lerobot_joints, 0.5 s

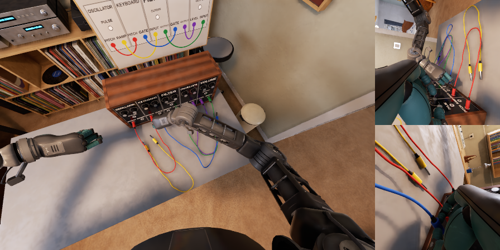R joints 39 17 -59 99 -129 56 121, 494 109 910, 54 17 -82, -31 95 0, 3, tips 17 34 106, 19 58 108, 6 45 63, -11 44 55. L joints 85 112 -89 136 128 -45 -107, 381 329 1078, 65 -10 -75, 14 99 -1, 14, tips 17 -27 107, 17 -67 108, 6 -43 75, -10 -40 66. Torso joints 458. Base. Head -5 68. Camera 217 -4 1516, 37 -3 -93, -8 -100 0
{"right_j1.pos": 39.4, "right_j2.pos": 16.9, "right_j3.pos": -59.4, "right_j4.pos": 99.1, "right_j5.pos": -129.2, "right_j6.pos": 56.0, "right_j7.pos": 121.1, "right_grip.pos": 3, "right_thumb_x.pos": 17.2, "right_thumb_y.pos": 34.0, "right_thumb_z.pos": 105.7, "right_index_x.pos": 19.0, "right_index_y.pos": 58.3, "right_index_z.pos": 107.8, "right_middle_x.pos": 6.4, "right_middle_y.pos": 45.1, "right_middle_z.pos": 62.6, "right_ring_x.pos": -10.6, "right_ring_y.pos": 43.5, "right_ring_z.pos": 55.2, "left_j1.pos": 84.5, "left_j2.pos": 112.3, "left_j3.pos": -88.9, "left_j4.pos": 135.6, "left_j5.pos": 127.7, "left_j6.pos": -44.6, "left_j7.pos": -107.0, "left_grip.pos": 14, "left_thumb_x.pos": 17.2, "left_thumb_y.pos": -26.7, "left_thumb_z.pos": 106.6, "left_index_x.pos": 17.5, "left_index_y.pos": -67.4, "left_index_z.pos": 107.7, "left_middle_x.pos": 6.3, "left_middle_y.pos": -43.3, "left_middle_z.pos": 74.6, "left_ring_x.pos": -10.2, "left_ring_y.pos": -40.1, "left_ring_z.pos": 66.4, "t1.pos": 457.6, "forward.pos": 0.0, "left.pos": 0.0, "turn_left.pos": 0.0, "pan.pos": -4.7, "tilt.pos": 68.1}

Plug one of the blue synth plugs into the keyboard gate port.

{"right_j1.pos": 39.3, "right_j2.pos": 16.8, "right_j3.pos": -59.4, "right_j4.pos": 98.9, "right_j5.pos": -129.2, "right_j6.pos": 55.6, "right_j7.pos": 120.8, "right_grip.pos": 0, "right_thumb_x.pos": 17.8, "right_thumb_y.pos": 36.0, "right_thumb_z.pos": 104.8, "right_index_x.pos": 19.6, "right_index_y.pos": 53.2, "right_index_z.pos": 104.8, "right_middle_x.pos": 6.5, "right_middle_y.pos": 44.7, "right_middle_z.pos": 62.9, "right_ring_x.pos": -10.7, "right_ring_y.pos": 43.6, "right_ring_z.pos": 55.2, "left_j1.pos": 84.6, "left_j2.pos": 112.3, "left_j3.pos": -88.9, "left_j4.pos": 135.6, "left_j5.pos": 127.8, "left_j6.pos": -44.6, "left_j7.pos": -107.1, "left_grip.pos": 14, "left_thumb_x.pos": 17.3, "left_thumb_y.pos": -26.3, "left_thumb_z.pos": 106.7, "left_index_x.pos": 17.7, "left_index_y.pos": -67.1, "left_index_z.pos": 108.3, "left_middle_x.pos": 5.6, "left_middle_y.pos": -43.3, "left_middle_z.pos": 74.0, "left_ring_x.pos": -10.2, "left_ring_y.pos": -40.1, "left_ring_z.pos": 66.4, "t1.pos": 457.7, "forward.pos": 0.0, "left.pos": 0.0, "turn_left.pos": 0.0, "pan.pos": -4.7, "tilt.pos": 68.1}
